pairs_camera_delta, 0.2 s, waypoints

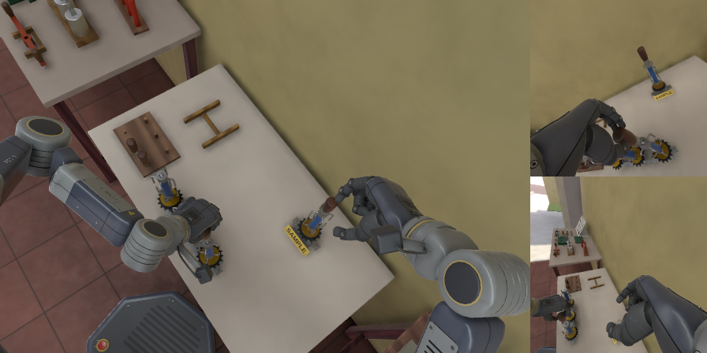R 118 58 593, -52 28 81, 12 -91 39, 24, tips 15 20 124, 15 74 125, 7 43 74, -10 40 66, -22 39 60. L -137 122 863, -10 38 92, -62 70 -36, 22, tips 15 -27 124, 24 -64 125, 6 -65 125, -10 -43 56, -22 -42 51. Base. Camera 1946, 10 -38 -92

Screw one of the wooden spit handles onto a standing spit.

R: position x=+0 y=+0 z=+0 rotation rx=+0.0 ry=+0.1 rz=+0.0 grip=+1 thumb thumb_x=+0 thumb_y=+0 thumb_z=+0 index index_x=+0 index_y=-1 index_z=+0 middle middle_x=+0 middle_y=+0 middle_z=+0 ring ring_x=+0 ring_y=+0 ring_z=+0 little little_x=+0 little_y=+0 little_z=-1 | L: position x=+2 y=+9 z=+12 rotation rx=+0.0 ry=-0.2 rz=-0.6 grip=-14 thumb thumb_x=+1 thumb_y=-17 thumb_z=-5 index index_x=-1 index_y=+9 index_z=-2 middle middle_x=+0 middle_y=+8 middle_z=-3 ring ring_x=+0 ring_y=+0 ring_z=+0 little little_x=+0 little_y=+0 little_z=+0 | base forward=+0 left=+0 turn_left=+0.0
